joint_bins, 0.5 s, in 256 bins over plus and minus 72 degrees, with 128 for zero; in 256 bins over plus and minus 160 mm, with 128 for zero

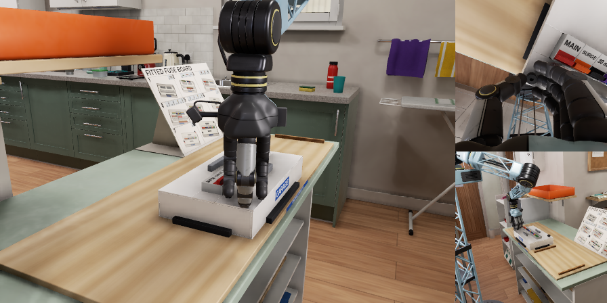R joints 66 107 56 118 -123 71 161, 508 -47 96, 0 0 -100, -12 -99 0, 18, tips 0 -21 175, 30 13 176, 0 21 178, -30 13 176. Torso joints 960. Camera 584 564 352, -7 -96 -29, -100 7 2

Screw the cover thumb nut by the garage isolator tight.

124 121 125 130 131 122 103 35 128 121 129 128 129 128 128 136 130 128 128 128 129
